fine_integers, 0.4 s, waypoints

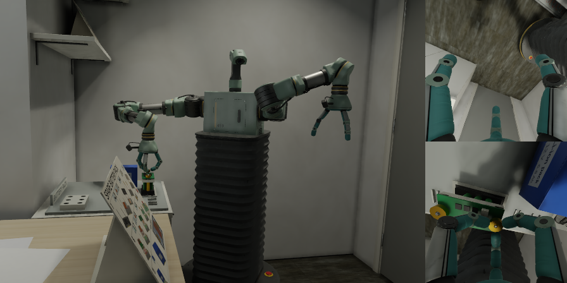R 326 -318 102, 0 0 -100, -95 -30 0, 25, tips 0 -21 132, 17 10 131, -18 10 133. L 330 501 334, 0 0 -100, 0 -100 0, 142, tips 0 82 147, 71 -41 147, -71 -41 147. Base. Camera 1740 537 470, -93 -35 -13, -36 93 3
32593,-31826,10172,25316,-18565,28,2459,0,-2052,13163,1695,1020,13132,-1802,997,13261,33017,50058,33369,-31409,2,23,14210,0,8201,14657,7109,-4105,14653,-7110,-4104,14653,0,0,0

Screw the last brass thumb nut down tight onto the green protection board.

32689,-31910,10204,31333,-2294,20,2586,0,-2151,13263,1711,1027,13120,-1842,1039,13258,32966,50008,33399,-31426,3,24,14210,0,8201,14657,7110,-4105,14653,-7110,-4104,14653,-44,-47,5
